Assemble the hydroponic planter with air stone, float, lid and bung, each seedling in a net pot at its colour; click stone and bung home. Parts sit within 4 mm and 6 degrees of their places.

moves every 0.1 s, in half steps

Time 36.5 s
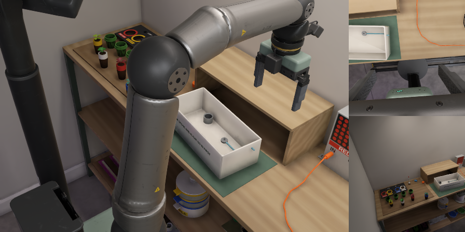C539 R563645445500600500559500419110e496587384

hold
B500502500
B500509500
B500518500
B500527500
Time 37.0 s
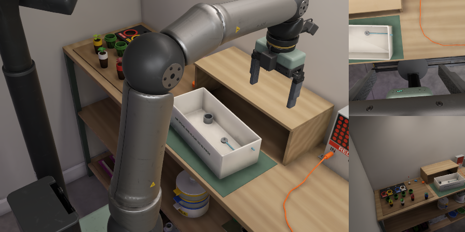C539 R560645449500600500559500419110e494587387

B500535500
B500543500
B500549500
B500555500
B501559500
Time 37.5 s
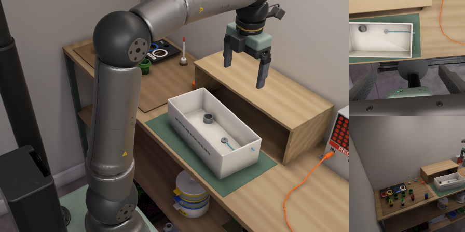C539 R545645470500600500559500419110e479587407

B501563500
B500566500
B500568500
B500569500
B500568500
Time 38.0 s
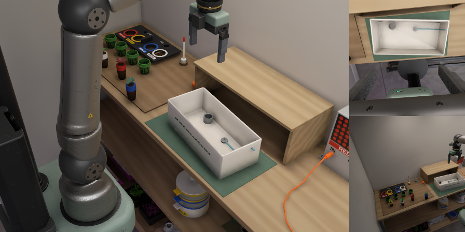C539 R523645500500600500559500419110e457587437

B500566500
B500563500
B501558500
B501553500
B500548500
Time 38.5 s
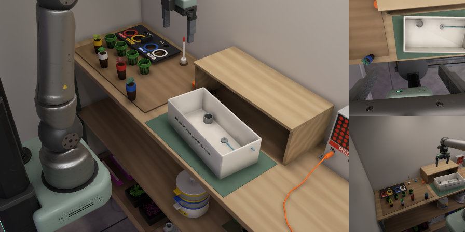C539 R505646525500600500559500419110e437587464

B499541500
B500533500
B501525500
B500516500
B500508500
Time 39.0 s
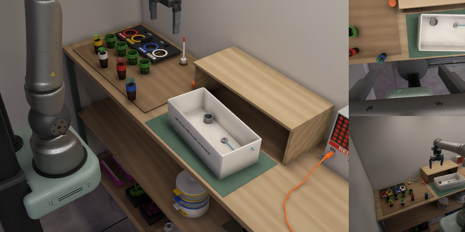C539 R494645539500600500559500419110e427587478

hold
hold
hold
hold
R505510510500496500460
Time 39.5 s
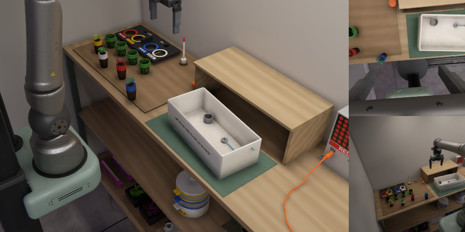C539 R495646539500600500560500420109e427587478

R511522521500492500460
R520540538500488500460
R529556551500482500474
R535568562500476500500
R536574567500474500500
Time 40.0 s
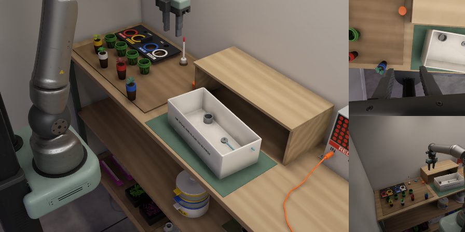C539 R502660552499600500572500431044e436590487

R535576568500476500500
R535574568501476499500
R536574569501474499500
R538574568501474499500
R538574568500476500500
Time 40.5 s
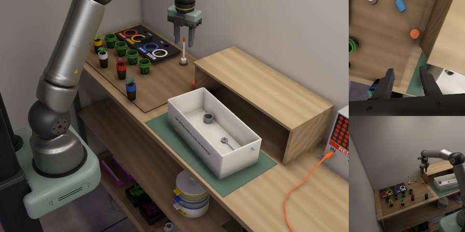C539 R512681571500600500587500450044e452600503

R536574567500476500500
R535576568501474499500
R535576568501474499500
R536574567501476499500
R536574567501476499500
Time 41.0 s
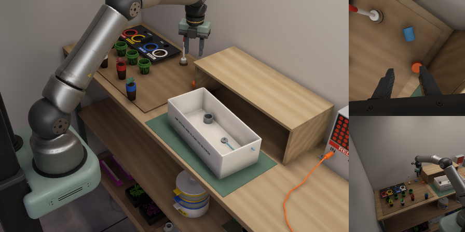C539 R522702589500600499596500472044e466619519

R533572561501476499500
R529568551500478500500
R520550535501484501500
R512532519501492499500
R504514507501496499500
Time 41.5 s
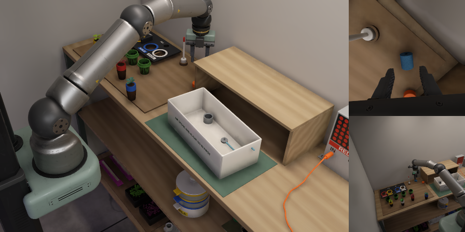C539 R528716600500600500599500487044e473638530

hold
hold
R500498500
R501502501
R500512500
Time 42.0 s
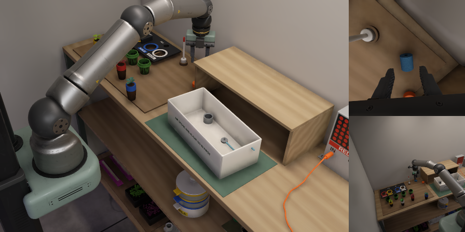C539 R528716600500600500599500487044e474638530

R500526500
R501542499
R501552499
R500544500
R500528500501500499500
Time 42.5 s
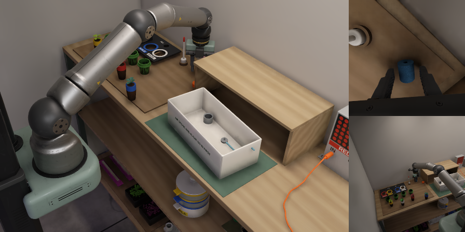C539 R528727600500600500599500487044e475642531

R500512500
hold
hold
R500500500500500500460
R500500500500500500460
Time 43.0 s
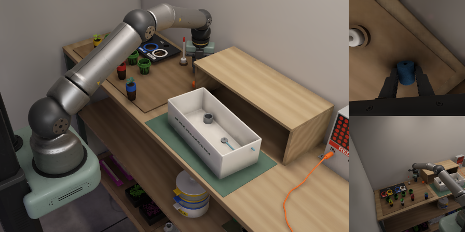C539 R528728600500600500599500487027e475642531

R500500500500500500471
hold
R499494499500498500500
R499484499
R488478495500492500500
R471480487500484500500
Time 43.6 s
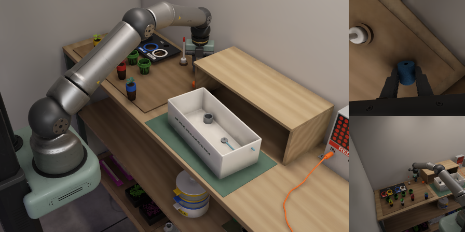C539 R527726599500600500599500489027e474639530

R454484476500476500500
R442490468500470500500
R435496464499466501500
R432498464499466501500
R435502464500468500500
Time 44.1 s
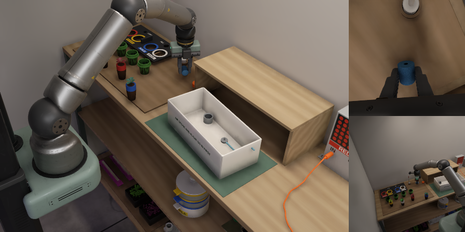C539 R513723592500600500599500516027e468623522

R437504465500468500500
R442508468499474501500
R452512475499482501500
R470516483500490500500
R486520492
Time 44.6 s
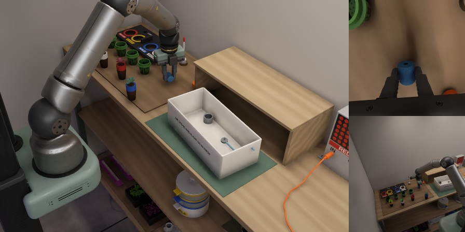C539 R497726583500600500592500539027e463615517

R496518499
hold
R500500500500500500517
hold
hold
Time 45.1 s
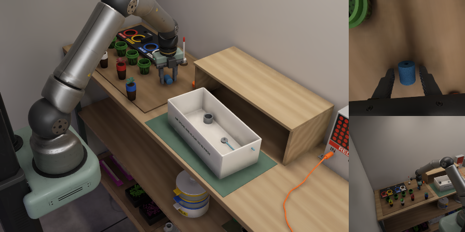C539 R496728583500600500592500539044e464616518

hold
R500494500
R500482500
R500474500504500501500
R500474500512500505500
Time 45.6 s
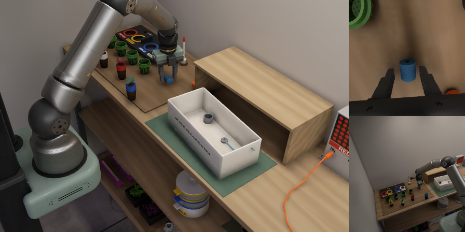C539 R496725583500600502592500539044e463614516

R503474497519500509500
R504472493524500512500
R504472490529500513500
R505472486532500513500
R507478484529500513500
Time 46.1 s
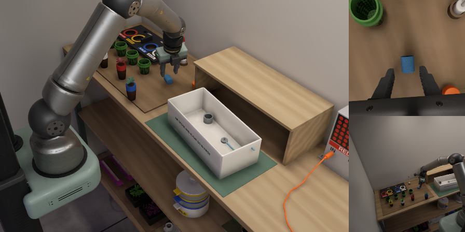C539 R497717581490596525592500539044e468609501

R507488487526500510500
R503500491520500508500
R501506496513500507500
R501506499507500504500
hold
